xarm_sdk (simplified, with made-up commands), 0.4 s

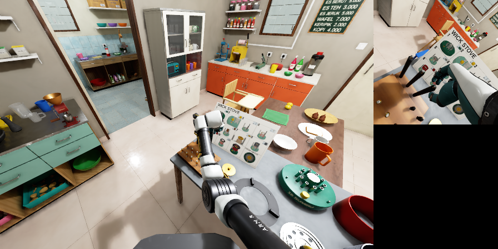R 645 -171 182, 0 0 -100, 90 -44 0, 28, tips 15 25 124, 24 68 125, 6 68 125, -10 40 67, -21 39 60. Base. Head -1 39. Camera 82 -3 727, 77 -1 -64, -2 -100 0
arm.set_servo_cartesian([645.4, -171.3, 182.4, 179.8, -0.1, 64.0])
arm.set_gripper_position(245)
arm.move_thumb(14.8, 25.3, 124.2)
arm.move_index(23.6, 68.1, 125.0)
arm.move_middle(6.3, 68.0, 125.1)
arm.move_ring(-9.6, 40.1, 66.6)
arm.move_little(-20.8, 39.1, 60.0)
base.move(0.0, 0.0, 0.0)
head.move(-0.9, 39.0)

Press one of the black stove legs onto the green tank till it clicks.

arm.set_servo_cartesian([645.4, -171.0, 116.3, 179.9, -0.2, 64.5])
arm.set_gripper_position(164)
arm.move_thumb(14.8, 30.3, 124.2)
arm.move_index(23.6, 64.1, 125.0)
arm.move_middle(6.3, 63.0, 125.1)
arm.move_ring(-9.7, 39.9, 66.0)
arm.move_little(-21.3, 39.2, 59.4)
